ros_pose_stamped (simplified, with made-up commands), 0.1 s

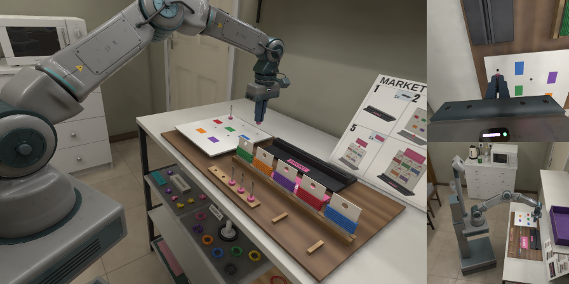R 691 -204 90, 0 1 -100, -91 41 0, 4. Base. Camera -79 -477 409, 76 45 -47, 53 -85 5
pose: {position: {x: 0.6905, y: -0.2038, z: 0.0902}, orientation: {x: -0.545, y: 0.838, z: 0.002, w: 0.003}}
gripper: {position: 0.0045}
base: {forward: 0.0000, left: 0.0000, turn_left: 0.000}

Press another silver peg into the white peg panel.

pose: {position: {x: 0.6904, y: -0.2037, z: 0.0707}, orientation: {x: -0.545, y: 0.839, z: 0.000, w: 0.004}}
gripper: {position: 0.0000}
